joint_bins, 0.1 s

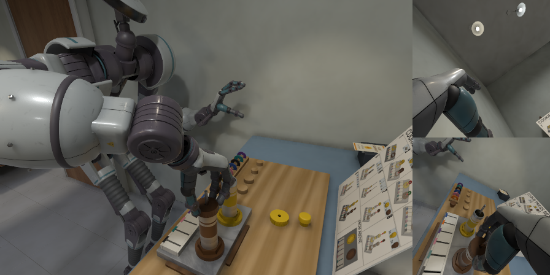R joints 138 71 -118 108 120 -52 -47, 646 -317 188, -2 -1 -100, 32 95 -1, 44, tips 21 24 153, 34 88 155, 9 88 154. L joints -9 13 17 141 12 21 5, 477 313 249, 100 -1 -2, -2 9 -100, 119, tips 21 14 152, 30 -130 154, 6 -130 154. Torso joints 422. Base. Camera 876 -690 543, -47 79 -40, 87 49 -5

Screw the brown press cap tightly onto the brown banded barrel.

131 132 125 135 107 136 163 63 128 128 128 128 128 128 128 128 128 128 128 128 128 128 128 128 255 128 128 128 128 128 128 128 128 128 128 128 128 128
